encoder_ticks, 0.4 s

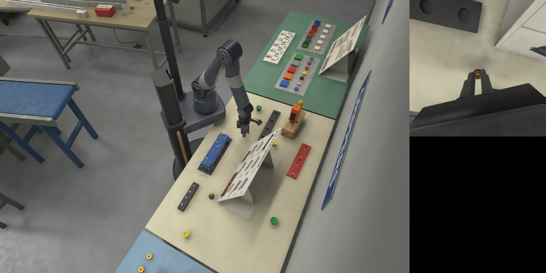R joints 64 37 120 1 23 -39, 194 -267 46, 0 0 -100, -42 -91 0, 16. Torso joints 577. Base. Camera -299 -1101 1356, 17 57 -81, 92 -39 -9
2771,2469,3415,2054,2309,1599,16,577,0,0,2048

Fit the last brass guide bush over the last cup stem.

2905,2308,3443,2049,2444,1608,0,576,0,0,2048
